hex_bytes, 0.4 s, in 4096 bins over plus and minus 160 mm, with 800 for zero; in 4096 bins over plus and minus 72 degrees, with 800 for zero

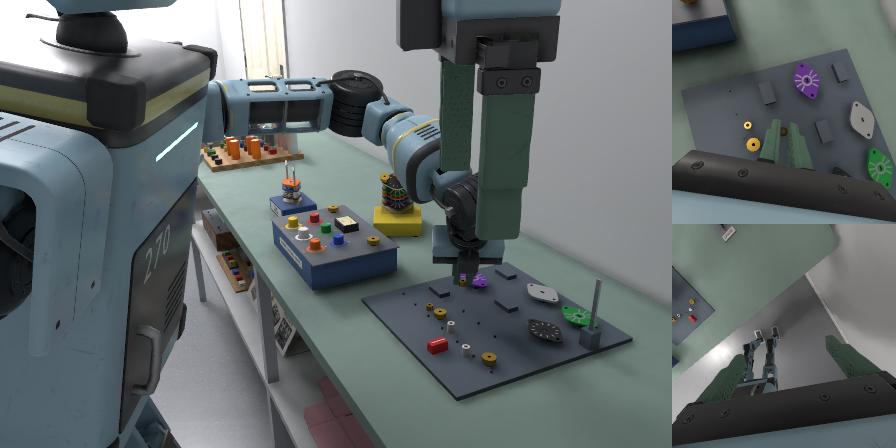R 78 106 326, 0 100 0, -2 0 -100, 110. L 204 472 894, 6 87 49, 99 0 -13, 11. Base. Camera 547, -2 37 93, 100 4 0

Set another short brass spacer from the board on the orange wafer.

800800800800800800000AB06B767D7CE800854EC8800800800
